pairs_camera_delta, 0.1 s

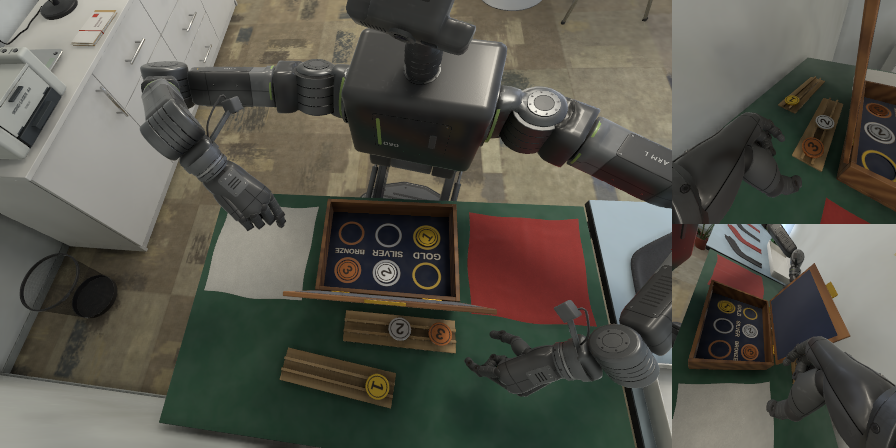R -137 -21 679, 12 43 90, 80 50 -34, 39, tips 15 9 124, 15 84 125, 6 44 74, -10 40 66, -21 39 60. L 293 248 686, -27 -2 96, 75 -63 20, 39, tips 15 -9 125, 15 -84 125, 6 -44 74, -10 -40 66, -22 -40 60. Base. Camera 835, -11 -43 -89

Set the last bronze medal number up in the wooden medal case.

R: position x=+0 y=+0 z=+0 grip=+1 thumb thumb_x=+0 thumb_y=+0 thumb_z=+0 middle middle_x=+0 middle_y=+0 middle_z=+0 ring ring_x=+0 ring_y=+0 ring_z=+0 little little_x=+1 little_y=+0 little_z=-1 | L: position x=-46 y=+0 z=+21 rotation rx=-0.1 ry=-0.6 rz=+0.1 grip=+1 thumb thumb_x=+0 thumb_y=+0 thumb_z=+0 index index_x=+0 index_y=+0 index_z=+0 middle middle_x=+0 middle_y=+0 middle_z=+0 ring ring_x=+0 ring_y=+0 ring_z=+0 little little_x=+0 little_y=+0 little_z=+0 | base forward=+0 left=+0 turn_left=+0.0
